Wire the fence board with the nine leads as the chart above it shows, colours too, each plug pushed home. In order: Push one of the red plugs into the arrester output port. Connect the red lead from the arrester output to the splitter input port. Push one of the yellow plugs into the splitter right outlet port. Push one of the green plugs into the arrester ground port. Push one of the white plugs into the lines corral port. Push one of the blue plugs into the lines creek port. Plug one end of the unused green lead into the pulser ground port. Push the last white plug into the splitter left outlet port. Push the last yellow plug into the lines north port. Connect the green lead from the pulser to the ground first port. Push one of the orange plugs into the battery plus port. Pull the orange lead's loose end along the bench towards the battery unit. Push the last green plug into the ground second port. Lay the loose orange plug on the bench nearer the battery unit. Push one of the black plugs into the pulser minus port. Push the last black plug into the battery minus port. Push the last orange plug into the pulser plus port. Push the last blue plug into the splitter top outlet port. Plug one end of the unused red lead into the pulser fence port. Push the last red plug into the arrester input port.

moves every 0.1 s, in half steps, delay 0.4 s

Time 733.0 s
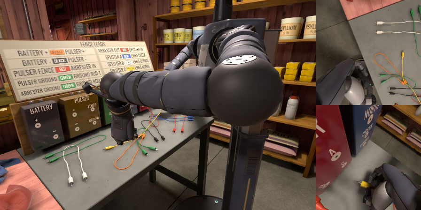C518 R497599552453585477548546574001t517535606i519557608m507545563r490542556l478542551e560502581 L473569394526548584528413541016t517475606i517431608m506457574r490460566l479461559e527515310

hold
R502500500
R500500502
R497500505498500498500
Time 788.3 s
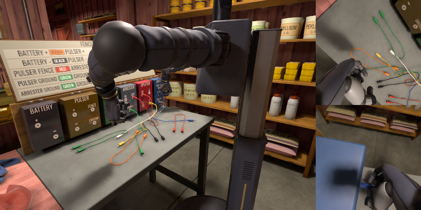C518 R504590583445584499571547552005t511533605i518561608m507545563r489543556l478542551e586517582 L463569432553548569541413529017t517475607i517431608m507456575r490459566l479461559e482501336

R518484377506468489500r500500504
R506490375506468491500m500499504r500500502l501500502
R490492375508466493500r500500502l501500502
R473494378509464494500r500500502e379578481
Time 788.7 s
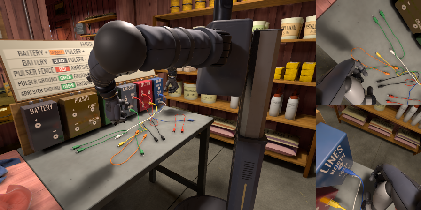C518 R513582570452587490561541568017t515525606i517570607m507545569r490541560l478540554e593511582 L463569432553548569541413529017t517475607i517431608m507456575r490459566l479461559e482501336

R451496383513462497500l500500502e347556468
R436498388514462501500r500500501e333522459
R424498394514462503500l500500502e331488448
R419500401513460505500e341462438
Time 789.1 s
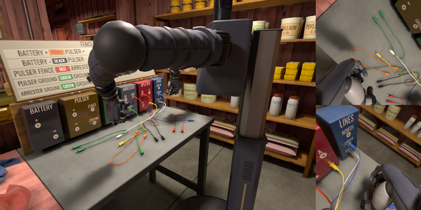C518 R514579539462591484541532585017t517525606i517569608m507544574r490541565l479539557e580522581 L463569432553548569541413529017t517475607i517431608m507456575r490459566l479461559e482501336

R416500405515460507500e353442430
R413502408512460509500e368424419
R405502417512460509500e389412417
R397504427512462509500e417432421
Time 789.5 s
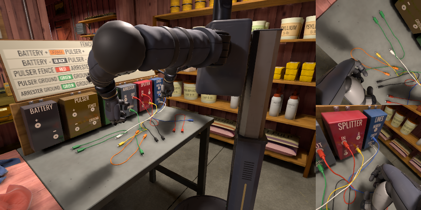C518 R500579515466593484515522596017t517525606i517569608m507544574r490541566l478539559e545528573 L463569432553548569541413529017t517475607i517431608m507456575r490459566l479461559e482500336

R390506440510464510500e446468435
R388510450508464510500e464486449
R393510463506468509500
R404510472507472508500
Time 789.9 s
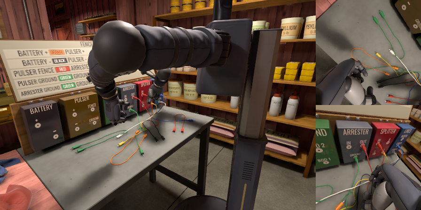C518 R480579496465592484484511598017t517525606i517569608m507544574r490541566l478539560e516513555 L463569432553548569541413529017t517475607i517431608m507456575r490459566l479461559e482500336

R425508480505478507500e490514479
R446504486503484505500e496518489
R473502494500492502500
R492502498
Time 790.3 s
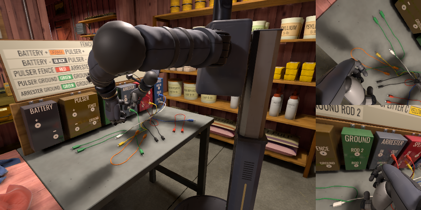C518 R456581486464591481460503592017t517525606i517569608m507544574r490541566l478539560e506507543 L463569432553548569541413529017t517475607i517431608m507456575r490459566l479461559e482500336

hold
hold
B500500501
B500500510
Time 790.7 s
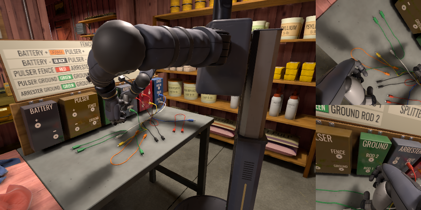C518 R446582484464591480451500587017t517525606i517569608m507544574r490541566l478539560e504509539 L463569432553548569541413529017t517475607i517431608m507456575r490459566l479461559e482500336

B500500525
L500500498 B500500543
L501500494 B500500556
R499500494 B500500564
B500500565
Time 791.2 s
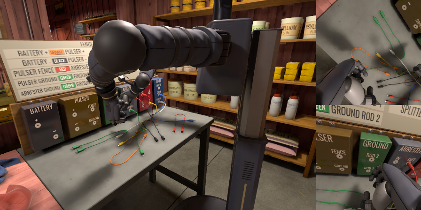C518 R445582483463591479450500587017t517525606i517569608m507544574r490541566l478539560e504509539 L463569431553548570540413529017t517475607i517431608m507456575r490459566l479461559e483500335

B500500561
R502498502 B500500551
B500500537
B500500519
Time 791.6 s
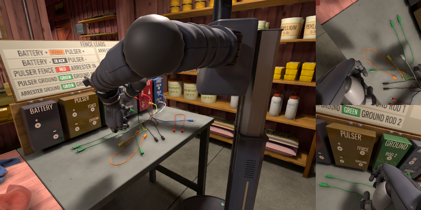C518 R441582465466591474439500580017t517525606i517569608m507544574r490541566l478539560e489510527 L465569416543548576536413535017t517475607i517431608m507456575r490459566l479461559e501500322

R499500504
R499500506 L497500505
hold
hold
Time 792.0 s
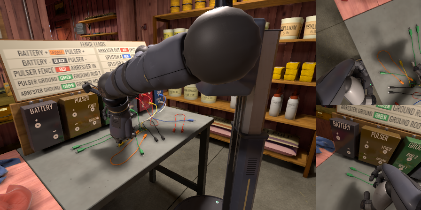C518 R439582440472591469426500567017t517525606i517569608m507544574r490541566l478539560e477510512 L472569396529548583529413540017t517475607i517431608m507456575r490459566l479461559e521500312

hold
R498500498
R480510500
R459520500
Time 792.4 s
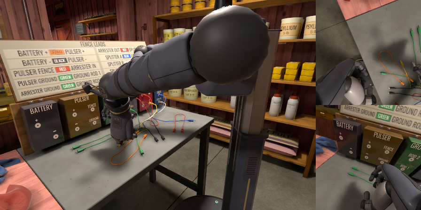C518 R439582439472591468425500566017t517525606i517569608m507544574r490541566l478539560e477509511 L472569396528548583529413541017t517475607i517431608m507456575r490459566l479461559e522500311

R439532497
R424542494
R413554494
R411562496500498500500
